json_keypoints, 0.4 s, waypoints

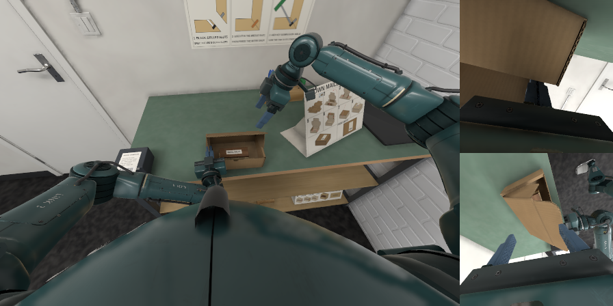R 518 -139 263, 12 34 -93, -98 17 -7, 88. L 514 46 100, 100 6 -7, -7 100 -7, 2. Base. Head -4 51. Camera 105 -6 585, 62 -5 -78, -8 -100 0
{"right": {"points": [503.4, -180.0, 375.0, 571.0, -147.7, 266.9, 465.1, -129.7, 259.7]}, "left": {"points": [394.4, 38.8, 108.6, 513.1, 57.3, 99.0, 514.6, 35.4, 100.5]}, "base": [0.0, 0.0, 0.000], "head": [-0.078, 0.899]}

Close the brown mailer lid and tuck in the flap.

{"right": {"points": [533.2, -111.6, 343.2, 587.7, -70.3, 230.9, 480.0, -72.7, 229.4]}, "left": {"points": [394.5, 38.7, 108.0, 513.3, 56.3, 99.1, 514.7, 36.4, 100.5]}, "base": [0.0, -0.1, 0.000]}
